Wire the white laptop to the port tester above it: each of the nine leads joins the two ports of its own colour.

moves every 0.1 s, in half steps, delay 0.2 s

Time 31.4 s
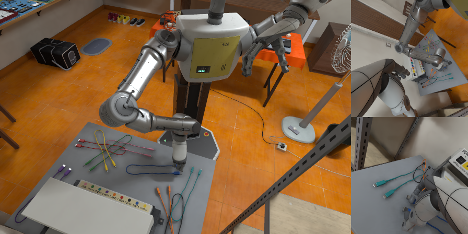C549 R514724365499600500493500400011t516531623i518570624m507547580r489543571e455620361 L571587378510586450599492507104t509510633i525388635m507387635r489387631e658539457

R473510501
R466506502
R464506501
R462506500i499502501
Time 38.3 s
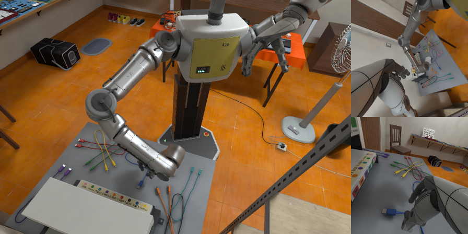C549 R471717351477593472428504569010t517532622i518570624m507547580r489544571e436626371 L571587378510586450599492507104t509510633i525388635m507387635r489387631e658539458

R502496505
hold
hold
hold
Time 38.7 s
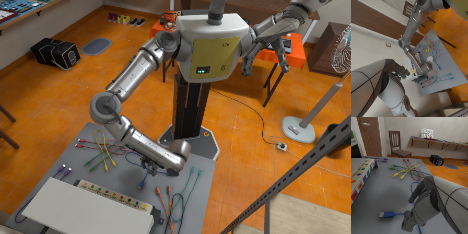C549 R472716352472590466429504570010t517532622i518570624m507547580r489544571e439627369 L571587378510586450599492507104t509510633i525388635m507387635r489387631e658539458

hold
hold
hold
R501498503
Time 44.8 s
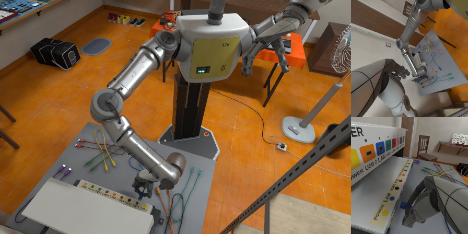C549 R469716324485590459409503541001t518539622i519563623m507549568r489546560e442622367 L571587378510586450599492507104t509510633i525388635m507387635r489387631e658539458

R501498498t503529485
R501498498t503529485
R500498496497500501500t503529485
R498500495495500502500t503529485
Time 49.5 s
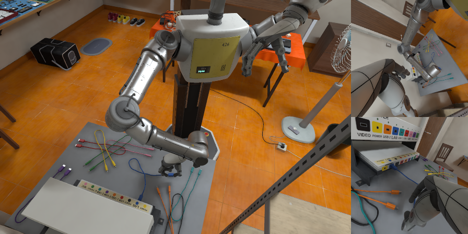C549 R500717346500597474400502504012t516531622i518571624m507547580r489543571e456624361 L571587378510586450599492507104t509510633i525388635m507387635r489387631e658539458

R497522448500494500500
R497528439501494498500
R496532446499494497500
R496534465498496499500
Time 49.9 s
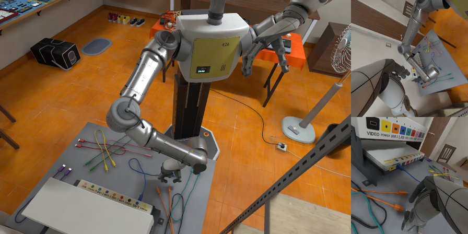C549 R500721338501597475400501501012t516531622i518571624m507547580r489543571e457625361 L571587378510586450599492507104t509510633i525388635m507387635r489387631e658539458

R499532484
R499526497
R499512502
hold
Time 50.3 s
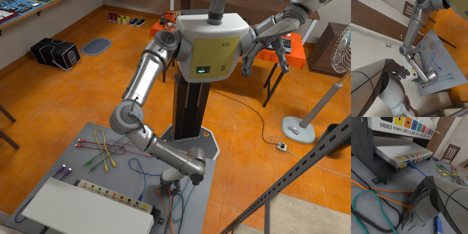C549 R499728332502597475400502499012t516531622i518571624m507547580r489543571e459629360 L571587378510586450599492507104t509510633i525388635m507387635r489387631e658539458

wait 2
Rt500503500i500498501
Rt500504501i500497501
Ri500496501
Rt501504500
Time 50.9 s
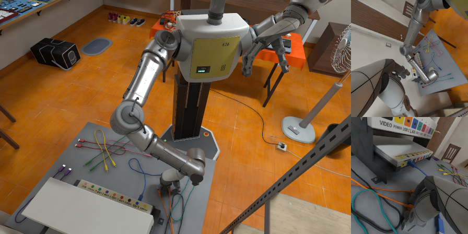C549 R499729332502597474400502499011t517531622i518570623m507547580r489543571e459630361 L571587378510586450599492507104t509510633i525388635m507387635r489387631e658539458

Rt501505500i501496501
Rt501505500i501496501
Rt501505500i500496500
Rt501505500i500496500
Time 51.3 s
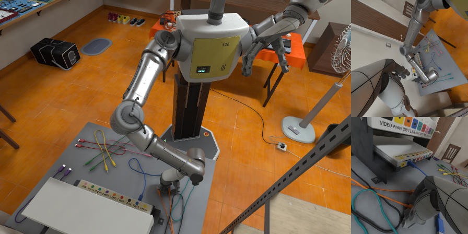C549 R499728332502597474400502499004t517537622i519566623m507547580r489543571e459629361 L571587378510586450599492507104t509510633i525388635m507387635r489387631e658539458

Rt500502500i500496500
Rt500506498i501494498m500500499r500500499
Rt501514494i502487493m500500497r500500497
Rt502520490i504481489m500500496r500500497
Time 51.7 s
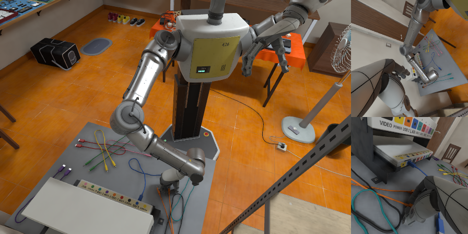C549 R499728332502597474400502499000t518541622i519563623m507547580r489543571e459629361 L571587378510586450599492507104t509510633i525388635m507387635r489387631e658539458

Rt502519491i504482490r500500497
Rt502520491m500500497r500500497
Rt502520491m500500497r500500497
Rt502520491m500500497r500500497
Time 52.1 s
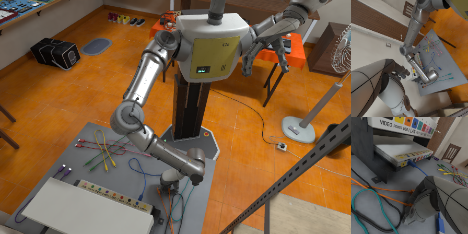C549 R499729332502597474400502499000t518542622i519561622m507547576r489544568e459630361 L571587378510586450599492507104t509510633i525388635m507387635r489387631e658539458

R499498502t502520491m500500497r500501497
R499490502t502520491m500500497r500501497
R499480502t501518492i503484491m500500497
R501468503t500512495i502489495m500500497r500501498
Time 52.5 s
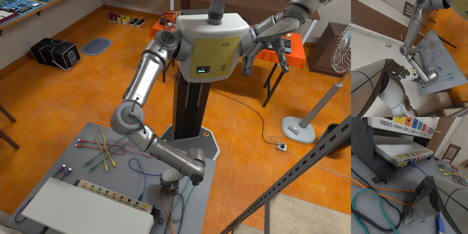C549 R499729332502597474400502499000t518542622i519561623m507547572r489544564e459630361 L571587378510586450599492507104t509510633i525388635m507387635r489387631e658539458

R522466504500504500500t500508497i500492497m500501498
R558474507500512500500t500507497r500501499
R597482509500520500500t500508497m500501499r500502499
R623488510500526500500t501509496i502491495
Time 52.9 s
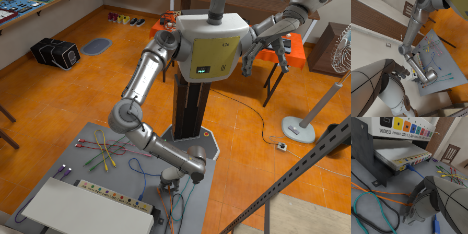C549 R500724332502597474400502500000t518542622i520562623m507547568r489545561e459627360 L571587378510586450599492507104t509510633i525388635m507387635r489387631e658539458

R636494512500530500500t501512495i502489494
R633502512500530500500t501514494i503487493e636530496
R609510512500524500500t501516493i503485492e624518502
R569520507498514499500t501518492i503483491
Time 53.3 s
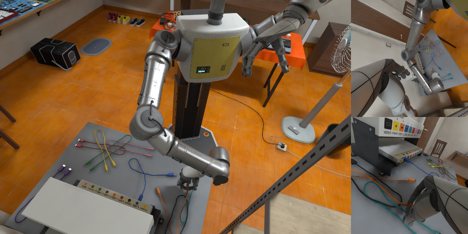C549 R523721333497597475402502517000t518542622i519562623m507548567r489547560e480632357 L571587378510586450599492507104t509510633i525388635m507387635r489387631e658539458

R531526505498506499500t502519491i503482489
R507526503t502519491
R497518501t501515494i503486493
R496512500t500509496i501492496
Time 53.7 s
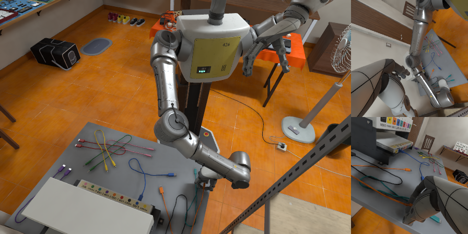C549 R540725335493597475404501529000t518542622i519562623m507548567r489547560e498636358 L572587378510586450599493507104t509510633i525388635m507387635r489387631e658539458

R497506501t500508497
Rt500508497
Rt500508497
Rt500509497
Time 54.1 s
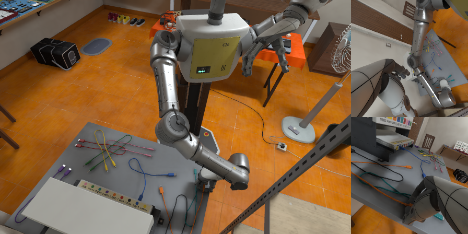C549 R540728335494597475404502529000t518542622i519562623m507548567r489547560e499638359 L571587378510586450599492507104t509510633i525388635m507387635r489387631e658539458

Rt500509497
Rt500509497
Rt500509496
R497500501t500509496
Rt500509496
Rt500509497
Rt500509497
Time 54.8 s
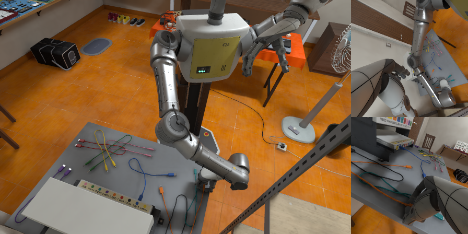C549 R540729335494597475404502529000t518542622i519562623m507548567r489547560e499638359 L571587378510586450599492507104t509510633i525388635m507387635r489387631e658539458

Rt500509497
Rt500507498i501494498
Rt500502499i500498499
Rt500499500i500501500
hold
Rt500499500i500501500
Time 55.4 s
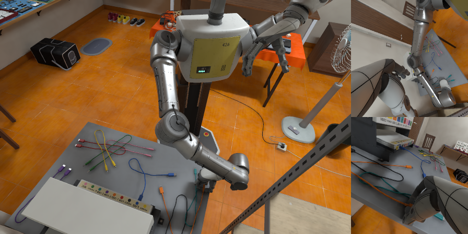C549 R540729335494597475404502529000t518541622i519562623m507548567r489547560e499638359 L571587378510586450599492507104t509510633i525388635m507387635r489387631e658539458

Ri500501500
Rt500497500i500503500
Rt499491500i499508500m500499504r500498503
Rt498490500i498509500m500499506r500499505
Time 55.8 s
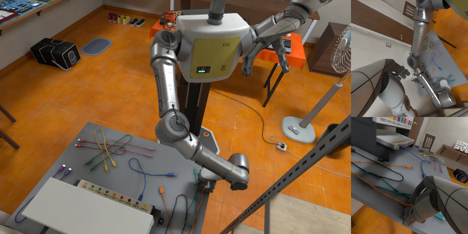C549 R540729335494597475404502529000t518540622i519564623m507548567r489547560e499638359 L571587378510586450599492507104t509510633i525388635m507387635r489387631e658539458

Rt499491500i499508501m500500507r500499506
R497496503t499494500i499505501m500500507r500499506
R497480503500502500500t500498500i500502501m500500507r500498507
R494464499500508500500t501508499i501494499m500500503r500498503
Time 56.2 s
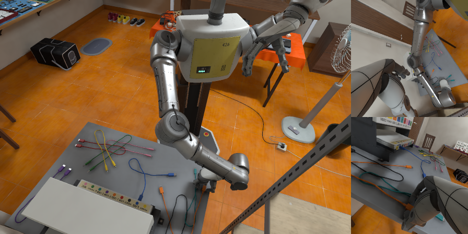C549 R540729335494597475404502529013t516530622i518572623m507547573r489546565e499638359 L571587378510586450599492507104t509510633i525388635m507387635r489387631e658539458

R485462495500526500500t501516496i502485495m500500498r500500498
R472472494500548500500t502521493i504480491r500500497e488492497
R464478492502564501500t499497502i499503502m500500502r500500502e490494498
R459478488503570499500t498489504m500500502
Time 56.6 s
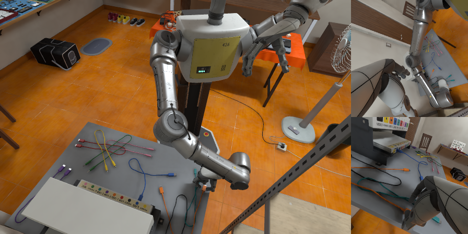C549 R538723334492597475407502537004t517536621i519566622m507547578r489544569e497636358 L571587378510586450599492507104t509510633i525388635m507387635r489387631e658539458

R458478487503572499500m500500502e477500498
R458478490503570499500t499495501m500500501e472496498
R459478488502568501500e471498500
R463480490500562500500
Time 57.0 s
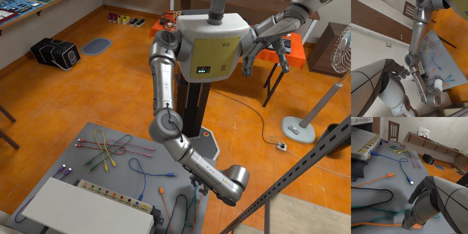C549 R530719332482597483435501576008t517533622i518569623m507547579r489544571e492635357 L571587378510586450599492507104t509510633i525388635m507387635r489387631e658539458

R470484493501548498500
R479490497501530498500
R489496499500514500500
hold
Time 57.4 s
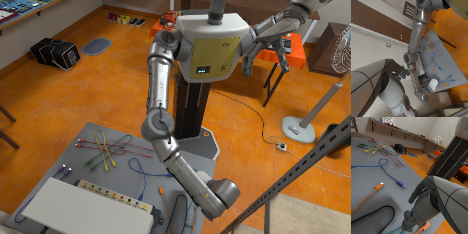C549 R523715330477597493473500596010t517532622i518569624m507547580r489544571e485635357 L571587378510586450599492507104t509510633i525388635m507387635r489387631e658539458

R501498503500500500500
hold
R499498502500500500500
hold
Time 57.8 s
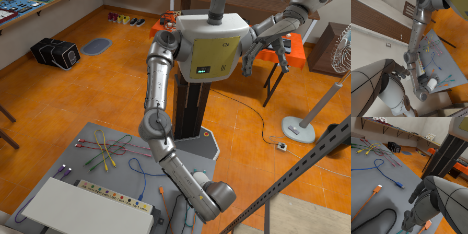C549 R522715330476597495479500598010t517532622i518569624m507547580r489544571e483635357 L571587378510586450599492507104t509510633i525388635m507387635r489387631e658539458

R491508500500504500500
R477524498500510500500
R463542494500514500500
R459554494500514500500
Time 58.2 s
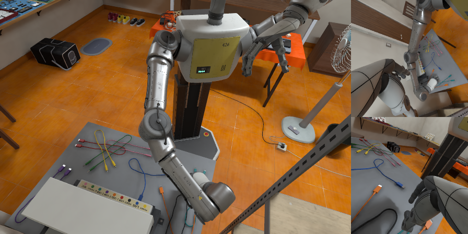C549 R521716330476597496481500598010t517532622i518569624m507547580r489544571e483635358 L571587378510586450599492507104t509510633i525388635m507387635r489387631e658539458

R469552495498510499500
R485542500
R497526503499502502500
hold
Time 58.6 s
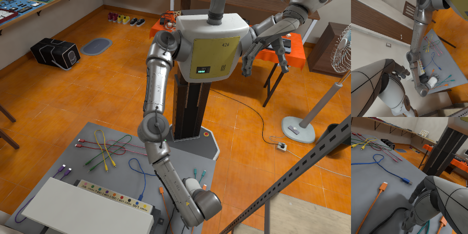C549 R514727328476597498490500599010t517532622i518569624m507547580r489544571e482642359 L571587378510586450599492507104t509510633i525388635m507387635r489387631e658539458

hold
Ri500501501
R499502502
Rt500503501i500498501
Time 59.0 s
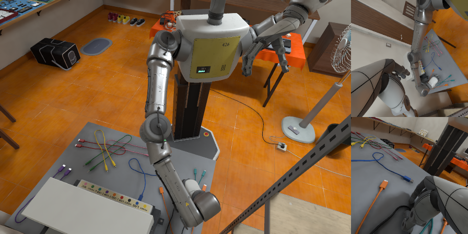C549 R513729328475597498490500600010t517532622i518569623m507547580r489544571e483644360 L571587378510586450599492507104t509510633i525388635m507387635r489387631e658539458

Rt500504501i500496501
Rt501504500
Rt501505500i501495500
Rt501505500i501495500
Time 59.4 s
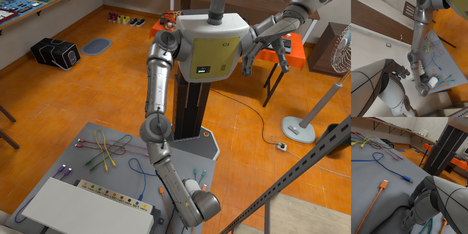C549 R514728328475597498490500600006t517535622i518567624m507547580r489544571e483644360 L571587378510586450599492507104t509510633i525388635m507387635r489387631e658539458

Rt501505500
Rt501504500i500496500
Rt501504501i500496501
Rt501504501i500496501
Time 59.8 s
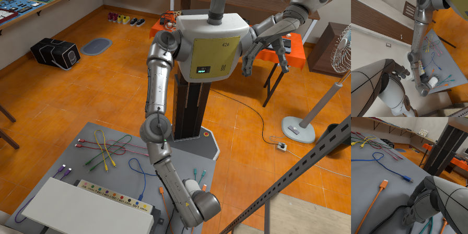C549 R514729328475597498490500600000t518540622i519561623m507547580r489544571e483644360 L571587378510586450599492507104t509510633i525388635m507387635r489387631e658539458

Rt500504501i500496501
Rt501505500i501495500
Rt501506500i501495499
Rt500503499i500498499
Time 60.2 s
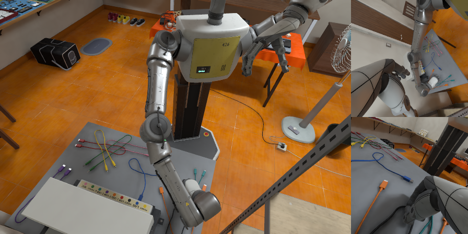C549 R514728329475597498490500600000t518543623i519558624m507547580r489544571e483643360 L571587378510586450599492507104t509510633i525388635m507387635r489387631e658539458

Rt502514493i502487492m500500499r500500499
Rt503525486i505476484m500500496r500500497
Rt505533480i507470477
Rt505532481m500500497r500500497
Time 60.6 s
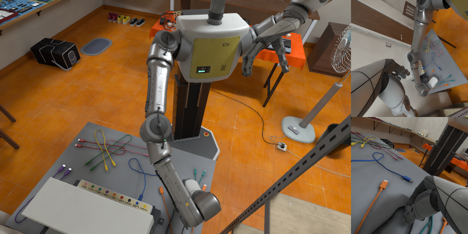C549 R514728328475597498490500600000t519544623i520558624m507547579r489544571e483643360 L571587378510586450599492507104t509510633i525388635m507387635r489387631e658539458

Rt505532481m500500497r500500497
Rt504532481m500500497r500500497
Rt504532481m500500497r500500497
R497496501t504531481m500500497r500501497
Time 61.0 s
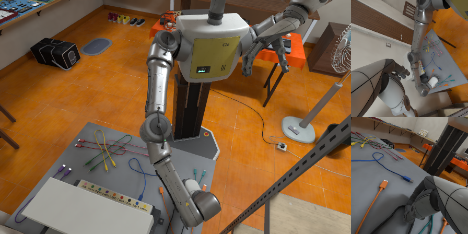C549 R514728329475597498490500600000t519545623i520558624m507547574r489544566e483644360 L571587378510586450599492507104t509510633i525388635m507387635r489387631e658539458

R498480499t504531481m500500497r500501497
R496462494498498499500t504531481m500500497r500501497
R497446488498496499500t504527484i506474481m500500497
R495438482500494500500t503522488i505478486m500500497r500501497
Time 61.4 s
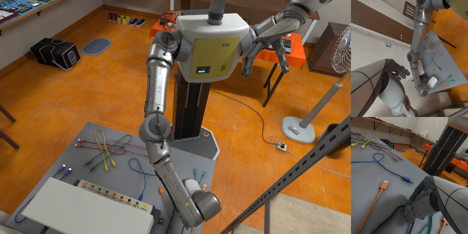C549 R513726328475597498490500599000t519545623i520557624m507547570r489545562e483643360 L571587378510586450599492507104t509510633i525388635m507387635r489387631e658539458

R494432475500494500500t502517492i503483490m500501498
R494428469500492500500t502516493i503484491r500501499
R493426466500492500500t502516492
R493424468502492501500t502516492
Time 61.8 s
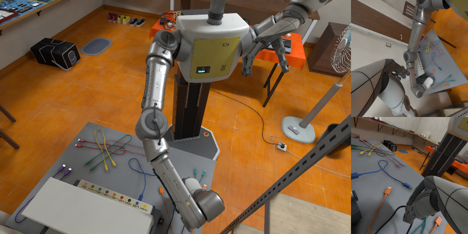C549 R512714323476597496486501599000t519545623i520557625m507548567r489546559e480635358 L571587378510586450599492507104t509510633i525388635m507387635r489387631e658539458

R495424473502492501500t502516492i503483490
R496420480500492500500t502516492e514442489
R498418486499494502500t502516492e513432491
R500416491499494502500t502517492m500500501e515426491
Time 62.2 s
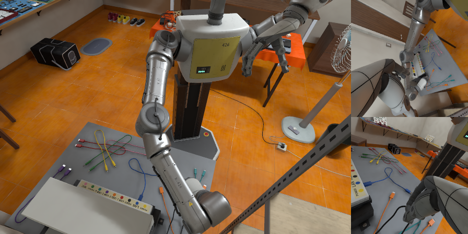C549 R511698316477597496480500598000t519545623i520558625m507548567r489546559e482626356 L571587378510586450599492507104t509510633i525388635m507387635r489387631e658539458

R500418496500494500500t502517492e510430493
R500416496t502517492e509428500
R499418497500496500500t502517492e513432501
R501416498500494500500t502517492e516432503
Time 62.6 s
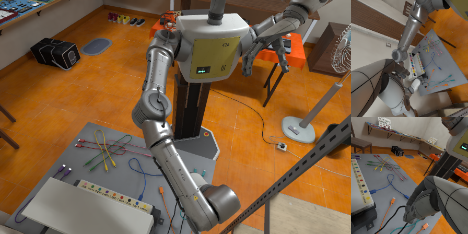C549 R511681314476597494476500597000t519545624i520558625m507548568r489546559e482610354 L571587378510586450599492507104t509510633i525388635m507387635r489387631e658539458

R501418498t502517491e517438506
R501426498500496500500t502517491e520448505
R501440498t502517491e517460506
R499462502502498501500t502517492
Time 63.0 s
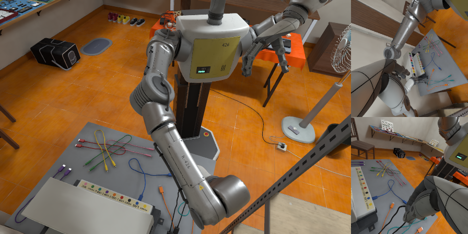C549 R511665313477597493473500596000t519545623i520558625m507548568r489546559e483595355 L571587378510586450599492507104t509510633i525388635m507387635r489387631e658539458

R497482501t502517492
Rt502517492
Rt502517491
R500498504t502517491
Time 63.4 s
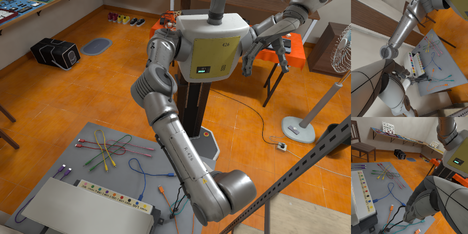C549 R512658312477597493471500596000t519545624i520558625m507548568r489546559e485589356 L571587378510586450599492507104t509510633i525388635m507387635r489387631e658539458

Rt502517491
Rt502517492
Rt502517492
Rt502517492
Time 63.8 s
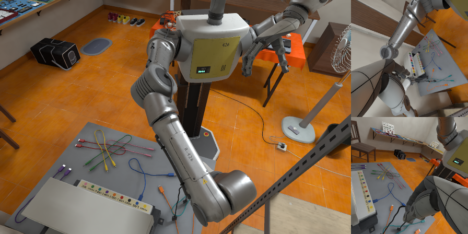C549 R512658313477597493471500596000t519545623i520558625m507548568r489546559e485589356 L571587378510586450599492507104t509510633i525388635m507387635r489387631e658539458

Rt502517491
Rt502517491
Rt502517491
Rt502517492
